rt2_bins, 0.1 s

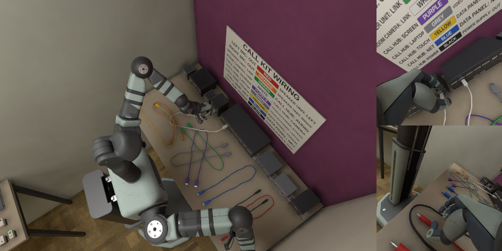R 297 -278 31, -30 -3 -95, -12 99 0, 13, tips 14 21 90, 14 58 91, 5 36 62, -8 34 56. L 479 235 205, 7 -19 -98, -94 -35 0, 14, tips 13 -20 104, 13 -59 106, 5 -36 63, -9 -34 55. Base. Camera 238 -322 1411, 9 41 -91, 91 -39 -9

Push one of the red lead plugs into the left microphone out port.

0 126 127 123 128 128 127 211 128 128 128 128 128 128 128 128 128 128 128 128 128 128 128 128 128 128 210 128 128 128 128 128 128 128 128 128 128 128 128 128 128 128
